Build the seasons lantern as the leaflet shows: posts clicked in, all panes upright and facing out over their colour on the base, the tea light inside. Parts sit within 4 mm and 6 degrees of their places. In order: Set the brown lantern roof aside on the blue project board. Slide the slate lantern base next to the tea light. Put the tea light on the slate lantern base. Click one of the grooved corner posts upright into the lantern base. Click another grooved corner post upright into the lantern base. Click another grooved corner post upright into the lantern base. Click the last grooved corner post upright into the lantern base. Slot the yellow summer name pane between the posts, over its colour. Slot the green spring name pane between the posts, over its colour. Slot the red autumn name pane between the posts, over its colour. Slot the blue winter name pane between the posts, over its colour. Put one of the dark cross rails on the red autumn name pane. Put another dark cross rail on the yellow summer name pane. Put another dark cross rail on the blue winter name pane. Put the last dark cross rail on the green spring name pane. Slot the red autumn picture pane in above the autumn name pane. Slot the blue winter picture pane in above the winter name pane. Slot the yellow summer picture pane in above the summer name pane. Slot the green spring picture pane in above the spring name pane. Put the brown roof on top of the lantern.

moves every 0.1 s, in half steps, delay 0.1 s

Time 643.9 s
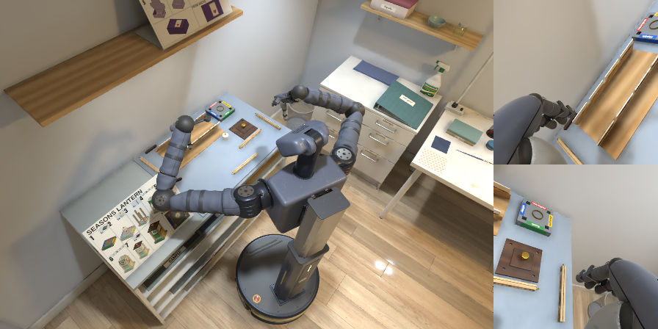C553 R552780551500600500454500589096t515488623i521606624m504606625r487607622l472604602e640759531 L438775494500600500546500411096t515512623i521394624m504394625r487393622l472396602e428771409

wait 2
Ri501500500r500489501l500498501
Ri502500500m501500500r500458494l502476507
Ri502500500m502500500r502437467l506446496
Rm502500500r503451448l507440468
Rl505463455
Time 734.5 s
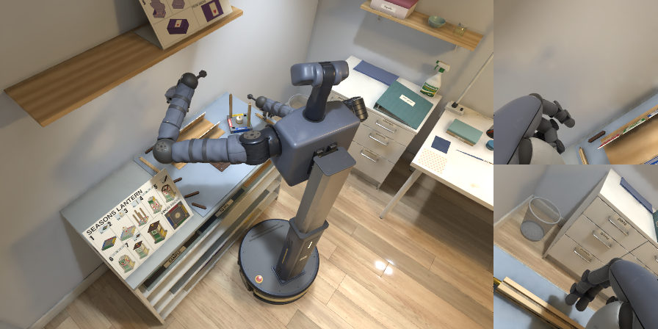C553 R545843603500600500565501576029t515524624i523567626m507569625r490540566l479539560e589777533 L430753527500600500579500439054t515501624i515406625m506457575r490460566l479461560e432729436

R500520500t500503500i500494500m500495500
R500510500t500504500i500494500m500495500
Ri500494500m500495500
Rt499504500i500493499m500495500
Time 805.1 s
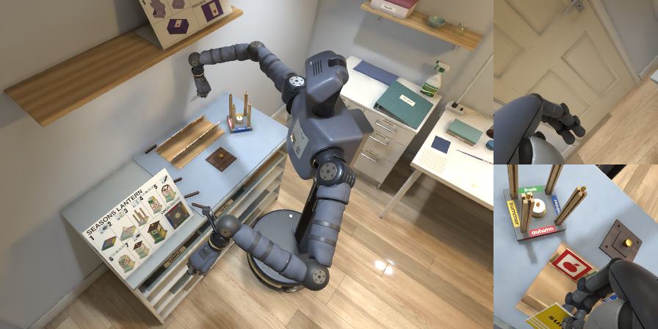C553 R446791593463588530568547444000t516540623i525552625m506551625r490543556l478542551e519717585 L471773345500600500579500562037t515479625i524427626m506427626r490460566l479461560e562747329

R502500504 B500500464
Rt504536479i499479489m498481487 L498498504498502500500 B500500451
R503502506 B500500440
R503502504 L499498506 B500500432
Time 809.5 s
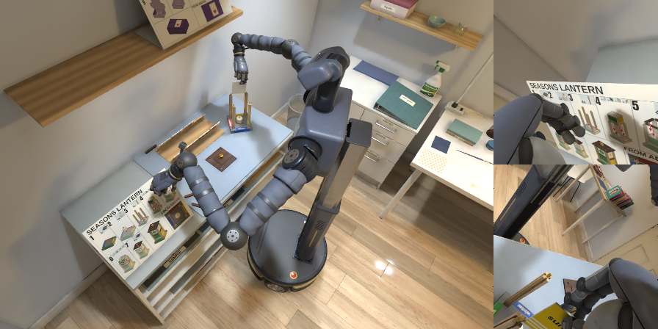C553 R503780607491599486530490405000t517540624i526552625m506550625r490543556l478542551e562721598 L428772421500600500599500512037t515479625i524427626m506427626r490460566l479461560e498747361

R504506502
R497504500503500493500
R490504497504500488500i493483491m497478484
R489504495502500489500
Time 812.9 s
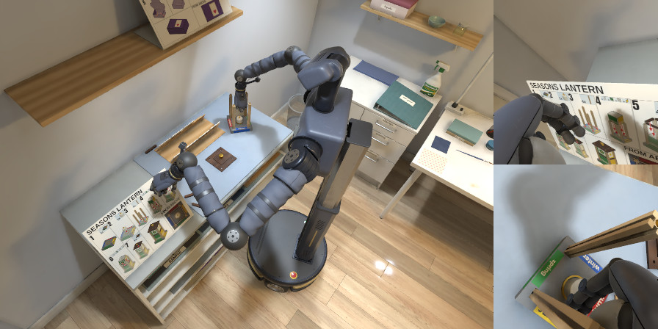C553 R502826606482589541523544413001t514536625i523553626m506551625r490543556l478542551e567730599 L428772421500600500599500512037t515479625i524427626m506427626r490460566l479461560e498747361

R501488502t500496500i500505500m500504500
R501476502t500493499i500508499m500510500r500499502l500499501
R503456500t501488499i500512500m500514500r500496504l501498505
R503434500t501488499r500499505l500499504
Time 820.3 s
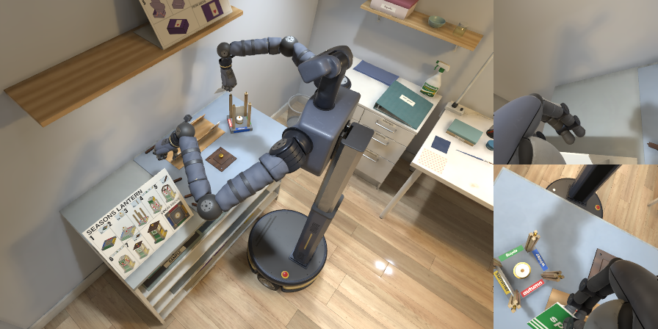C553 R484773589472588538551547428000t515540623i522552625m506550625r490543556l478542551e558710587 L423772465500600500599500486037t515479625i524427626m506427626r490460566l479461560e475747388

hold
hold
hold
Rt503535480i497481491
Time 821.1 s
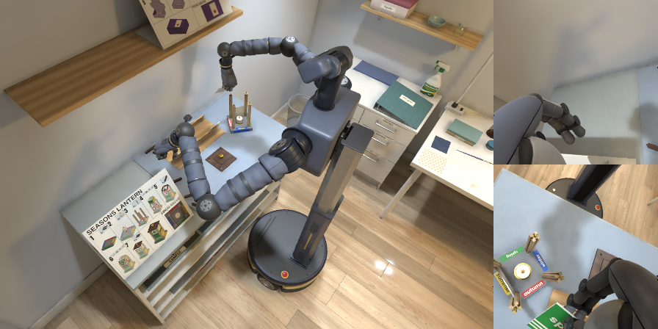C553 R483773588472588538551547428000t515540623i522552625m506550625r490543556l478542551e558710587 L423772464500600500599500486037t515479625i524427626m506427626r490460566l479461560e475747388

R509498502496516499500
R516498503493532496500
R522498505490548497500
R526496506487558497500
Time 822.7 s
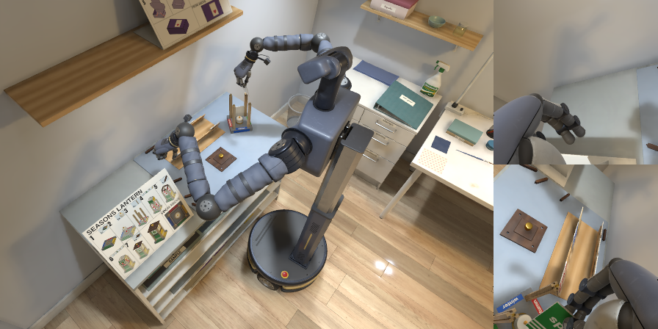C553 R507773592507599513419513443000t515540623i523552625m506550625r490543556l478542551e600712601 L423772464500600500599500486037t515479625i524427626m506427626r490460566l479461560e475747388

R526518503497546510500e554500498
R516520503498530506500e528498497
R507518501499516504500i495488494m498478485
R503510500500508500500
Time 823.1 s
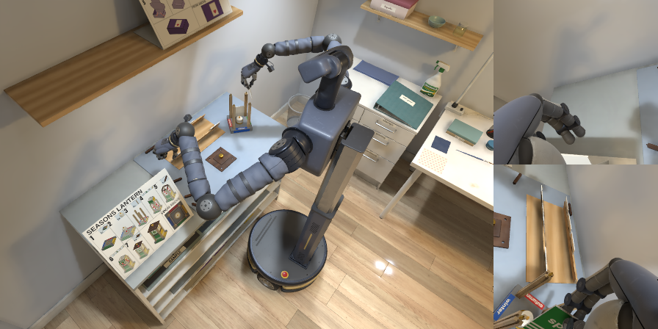C553 R512776593503600508404505474000t514540623i526550624m506551625r490543556l478542551e612713600 L423772464500600500599500486037t515479625i524427626m506427626r490460566l479461560e475747388

R500502500
R500500500500500500500i496485493
hold
hold
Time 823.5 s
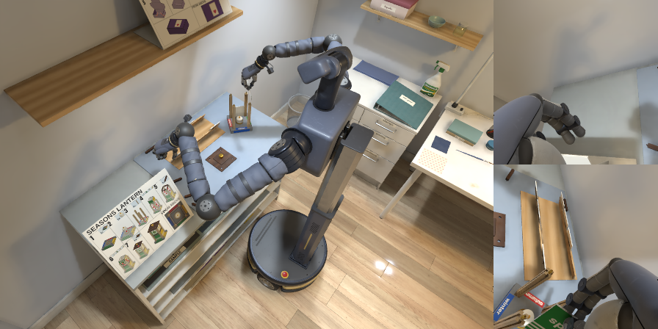C553 R513777593502600508403504477000t514540623i524551625m506551625r490543556l478542551e612713600 L423772464500600500599500486037t515479625i524427626m506427626r490460566l479461560e475747388

R503492500499498504500t502535480i495488494
R503486500500498510500
R506488499499496520500
R507496501497494526500i495487493
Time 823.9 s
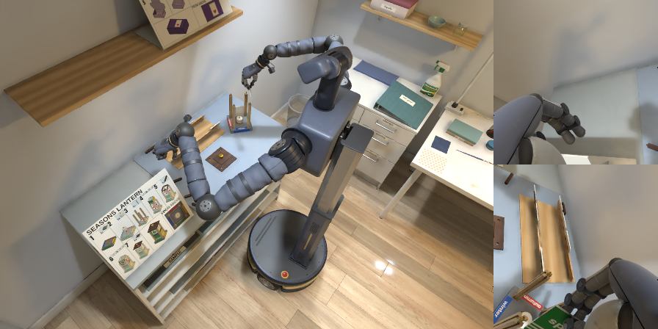C553 R513776593500600507403502476000t514540623i525551624m506551625r490543556l478542551e615713600 L423772464500600500599500486037t515479625i524427626m506427626r490460566l479461560e475747388

R507506501496494523500
R506514502497498516500
R502512501499500507500
hold
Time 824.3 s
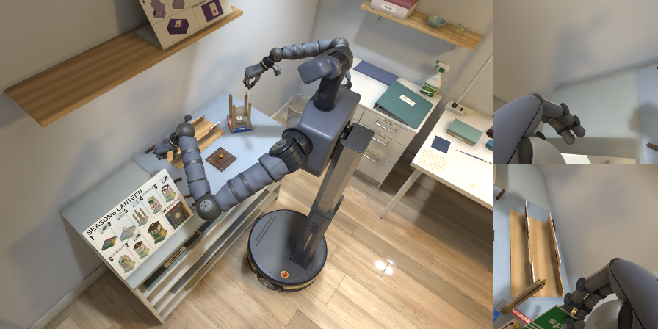C553 R514776593484599506405486473000t514540623i526551624m506551625r490543556l478542551e622716599 L423772464500600500599500486037t515479625i524427626m506427626r490460566l479461560e475747388

hold
hold
hold
R503504500500506500500t503535480i494487494m498478484
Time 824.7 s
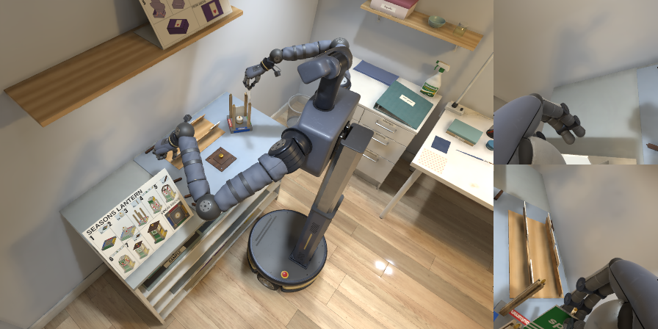C553 R513777593482598505405484473000t514540623i526551624m506551625r490543556l478542551e622716599 L423772464500600500599500486037t515479625i524427626m506427626r490460566l479461560e475747388

R501510498502510501500
R500514497502508501500i495485493
R500514497t503534481i496482491
R500514500i497480490m498479485
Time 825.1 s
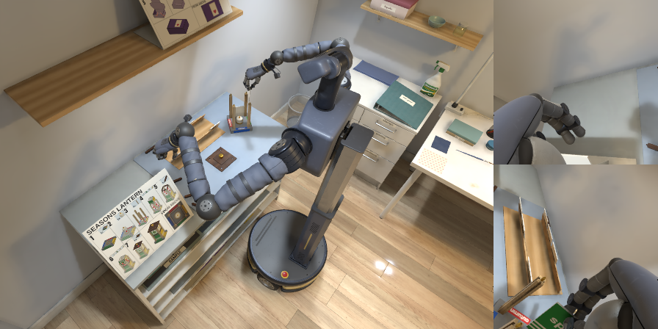C553 R514779593482598507404484478000t514540623i521553625m506550625r490543556l478542551e622717599 L423772464500600500599500486037t515479625i524427626m506427626r490460566l479461560e475747388

R500514500
R500510497i495484492
hold
R500504503494500498500
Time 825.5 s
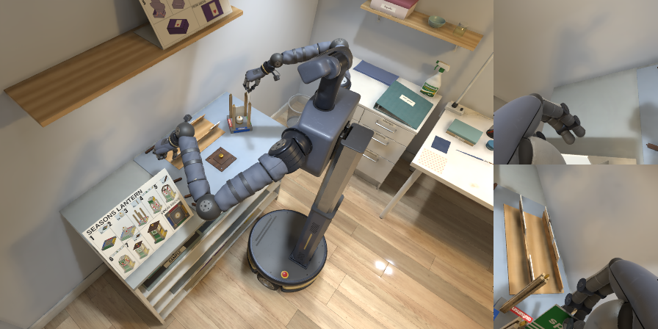C553 R513782593482598507404484478000t514540623i525551625m506550625r490543556l478542551e622717599 L423772464500600500599500486037t515479625i524427626m506427626r490460566l479461560e475747388

R498506509487500497500
R498504509488500498500
hold
hold
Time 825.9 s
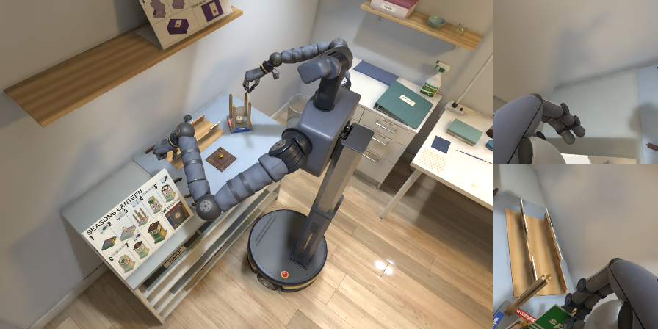C553 R513783594483599501404484479000t514540623i525551625m506550625r490543556l478542551e621718599 L423772464500600500599500486037t515479625i524427626m506427626r490460566l479461560e475747388

hold
R500496500
R500490500
R500484497504500501500
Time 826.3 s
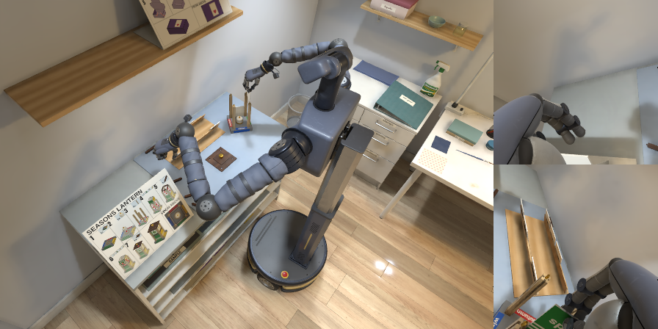C553 R513782594483599501404484479000t514540623i525551625m506550625r490543556l478542551e621718599 L423772464500600500599500486037t515479625i524427626m506427626r490460566l479461560e475747388

R501478496509500502500
R502478494509500502500e507488501
R501482496507500501500e504488498
R500490497504500501500
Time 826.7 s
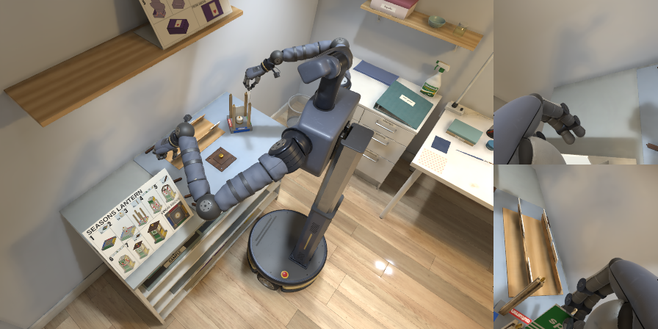C553 R513778593482598506404484478000t514540623i525551625m506550625r490543556l478542551e622716599 L423772464500600500599500486037t515479625i524427626m506427626r490460566l479461560e475747388

hold
hold
hold
hold
R503502500497494497500t504535480
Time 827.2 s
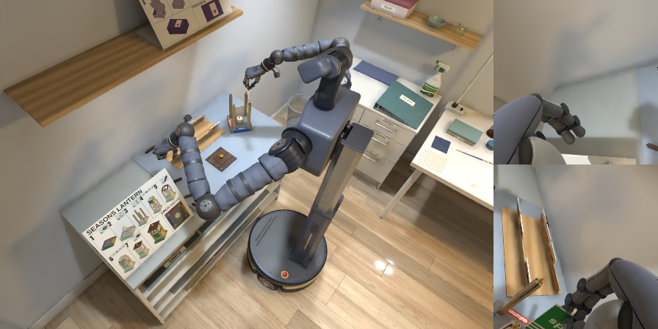C553 R513777593482598507404484478000t514540623i525551625m506550625r490543556l478542551e622715599 L423772464500600500599500486037t515479625i524427626m506427626r490460566l479461560e475747388

R502506501495488496500
R499510502496490499500
R500514500
R501516498
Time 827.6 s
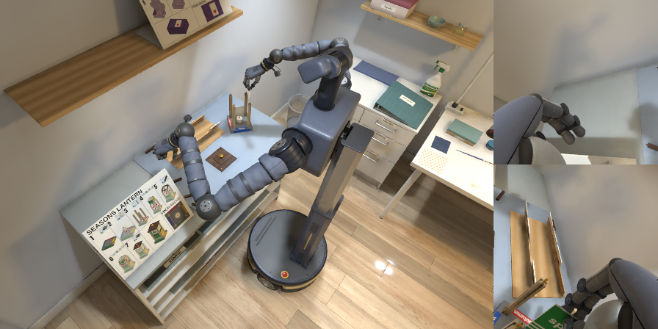C553 R513778593483599504405485473000t515540623i525551625m506550625r490543556l478542551e621716599 L423772464500600500599500486037t515479625i524427626m506427626r490460566l479461560e475747388

R501514498
R500510497
R501506496498500499500
R500506503493500496500
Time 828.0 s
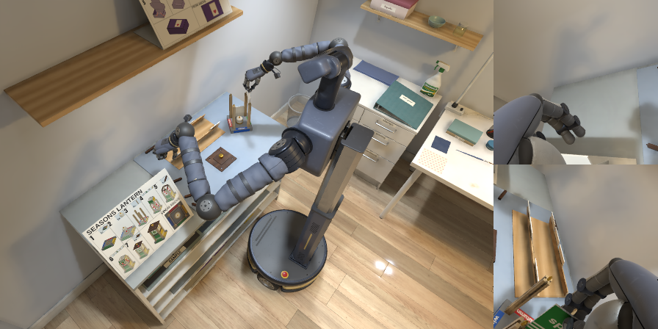C553 R514781593483598503405484473000t515540623i525551625m506550625r490543556l478542551e621717599 L423772464500600500599500486037t515479625i524427626m506427626r490460566l479461560e475747388

R497506510487500497500
R496504507490500497500
hold
R500498500
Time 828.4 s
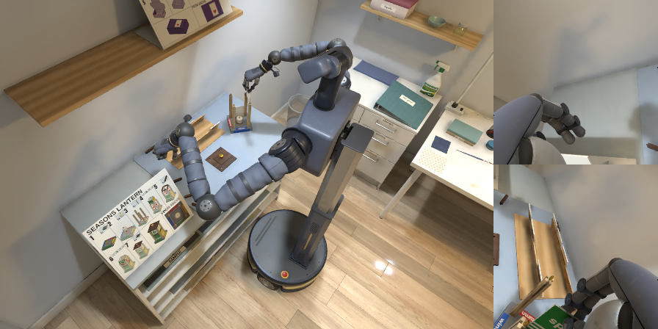C553 R513783594485599497405485474000t515540623i525551625m506550625r490543556l478542551e619718599 L423772464500600500599500486037t515479625i524427626m506427626r490460566l479461560e475747388

hold
hold
Ri494484491
R502504501t502529486i495487494m498482488
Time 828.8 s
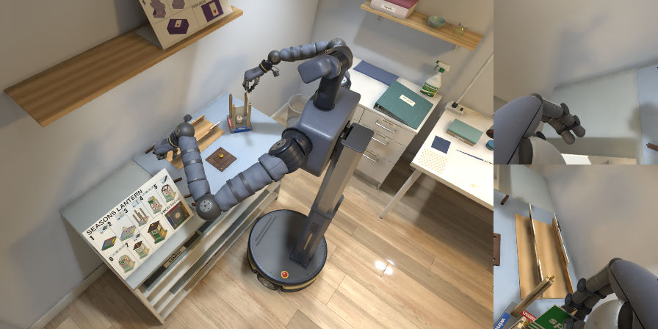C553 R513783594486599497405485474000t515540623i525551625m506550625r490543556l478542551e619718599 L423772464500600500599500486037t515479625i524427626m506427626r490460566l479461560e475747388

R502512501t501523490i496490495m498485490
R500522500t501519493i497492497m499487492
R500532500500500497500t500516494m498488493
R497542500503500487500t500514495i498494498m499489494e469496506
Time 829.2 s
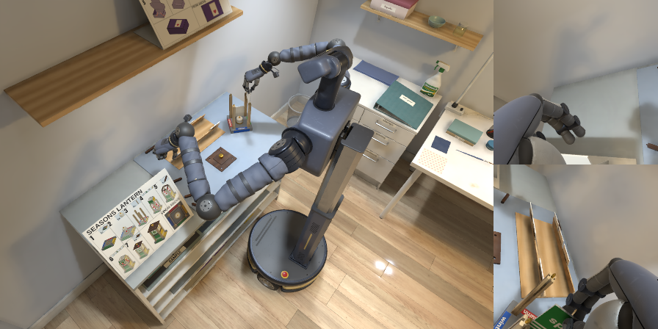C553 R513785594486599497405485474000t514539624i524551625m506550625r490543556l478542551e618718599 L423772464500600500599500486037t515479625i524427626m506427626r490460566l479461560e475747388

R494548498508500475500t500513495m499490494
R491550498510502466500t499513496i499496498
R493550499511502462500t499512496m497491495
R493550499511500462500t499512496
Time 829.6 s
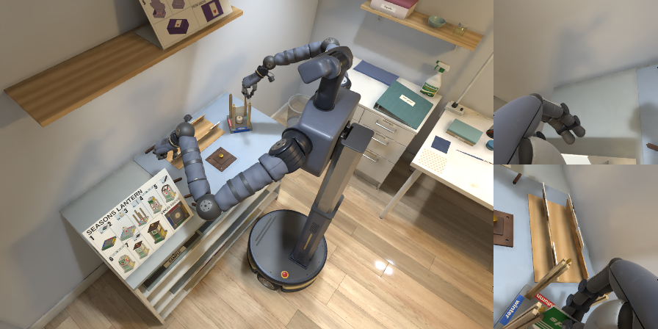C553 R513795594501600501403501474000t515538624i523551625m508550624r490543556l478542551e609718601 L423772464500600500599500486037t515479625i524427626m506427626r490460566l479461560e475747388

R494550498509500464500t500512496i500497499
R497552497509500464500m498492495
R496558499511500465500t500511496i499498499
R497566497509500471500t500512496i499498499e428516484
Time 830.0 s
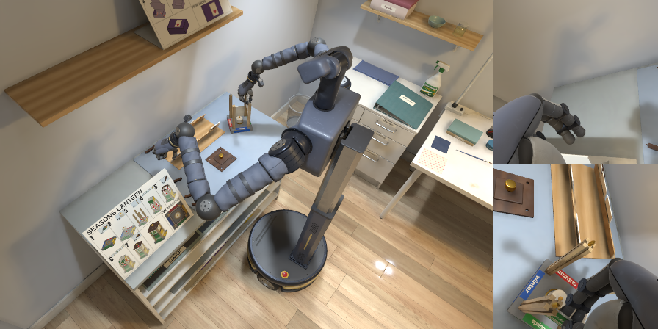C553 R512804594525597507407526475000t514537624i524551625m507550625r490543556l478542551e592718600 L423772464500600500599500486037t515479625i524427626m506427626r490460566l479461560e475747388

R498570499505500481500t500512496e443524484
R502566501m499492496
R504556501
R504542501500500500500
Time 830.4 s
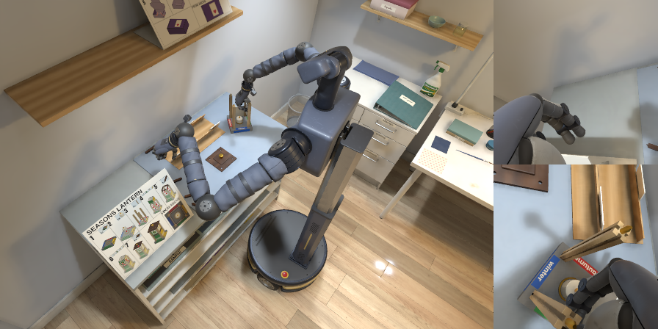C553 R512819594542590512413544477000t514536625i523551624m507551624r490543556l478542551e580724597 L422772464500600500599500486037t515479625i524427626m506427626r490460566l479461560e475747388

R504526501
R504514501
hold
R504502498
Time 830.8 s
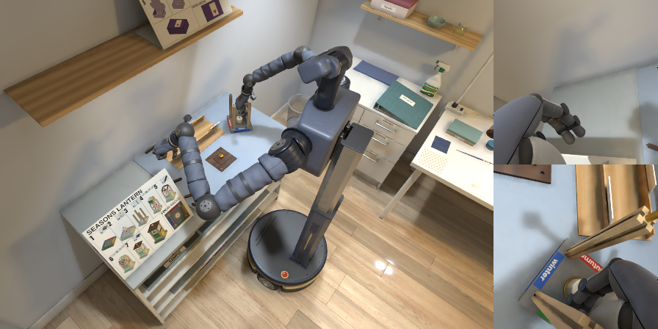C553 R512825594542590512413544477000t514536625i523551624m507551624r490543556l478542551e578727596 L423772464500600500599500486037t515479625i524427626m506427626r490460566l479461560e475747388

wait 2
Rt500507498i500499500m499496498
R504498501t499500500i500499500m500499500
Rt500498500i500501500m500502500
R503496500t500497500i500503500m500503500
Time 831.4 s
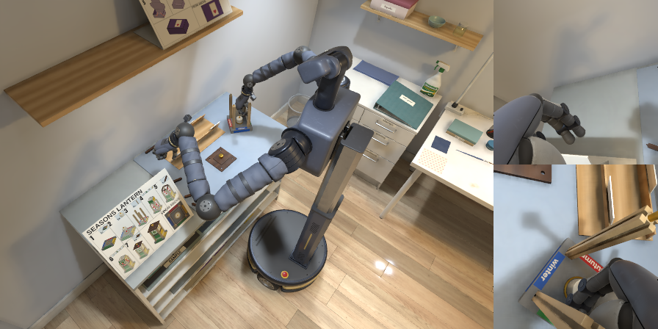C553 R512826594542590512413544477001t514535625i524552625m507552625r490543556l478542551e578727596 L423772464500600500599500486037t515479625i524427626m506427626r490460566l479461560e475747388

R503490500t500496500i500504500m500504500
R503482500t500493500i501509500m500510500r500499502l500499501
R500466500t501493500i501513500m500512501r500500504l501498505
R500448500i500510500r500499504l500499503
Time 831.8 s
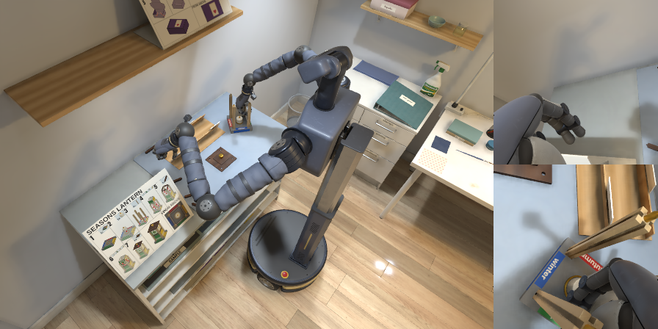C553 R513824594542590512413544477009t514532625i524556625m507556625r490543556l478542551e579726596 L423772464500600500599500486037t515479625i524427626m506427626r490460566l479461560e475747388

R498430499i499505500m499504500r500497504l501498503e516458508
R498416499t500501500m499501500r500497504l501498503e519450508
R500404500r500499505e522452508
R500398500e522450505
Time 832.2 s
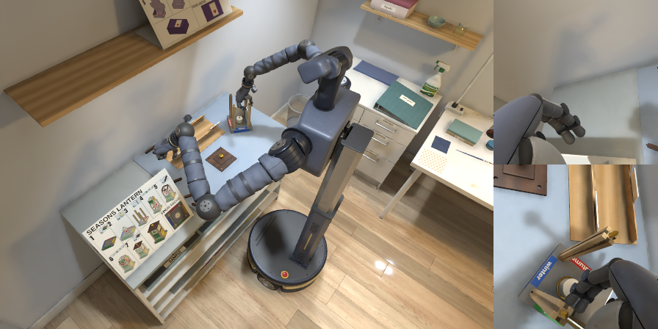C553 R512810594542590512413544477025t515526625i523567625m507566625r490540562l479539556e582718598 L423772464500600500599500486037t515479625i524427626m506427626r490460566l479461560e475747388

R500402500r500500502l500500502
R500412500r500500501
R500434500r500500501
R500460500l500501501
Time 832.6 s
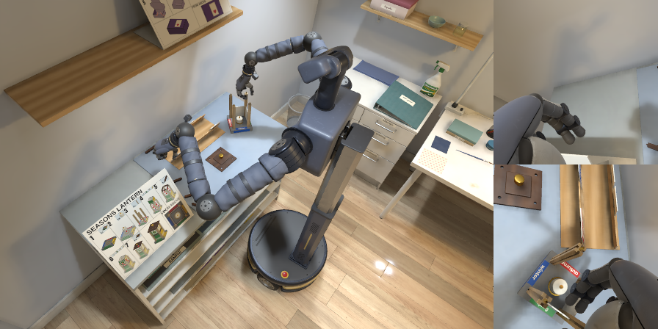C553 R512789594542590512413544477024t515527625i523567625m506566625r490540565l479538559e587709599 L423772464500600500599500486037t515479625i524427626m506427626r490460566l479461560e475747388

R500482500
hold
hold
hold
